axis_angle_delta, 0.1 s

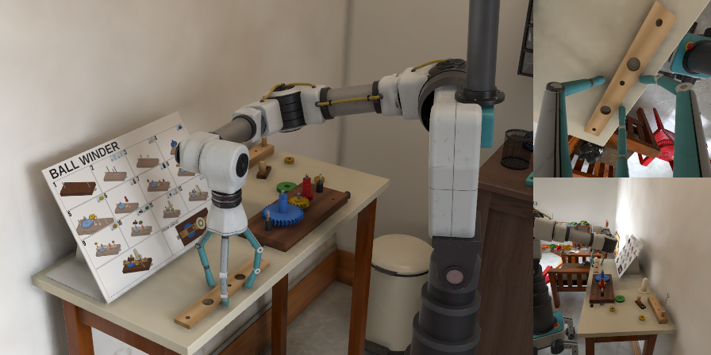R 456 117 12, 0 0 -100, -94 33 0, 75, tips 0 -44 200, 38 22 200, -38 22 199. Base. Camera 63 1324 869, 23 -88 -43, -97 -25 1

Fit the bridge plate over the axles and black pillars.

position: 0.0 0.0 0.0; gripper: 6.9; thumb: 0.0 0.5 0.0; index: -0.4 -0.3 0.0; middle: 0.4 -0.3 0.0
base: 0.0 0.0 0.0
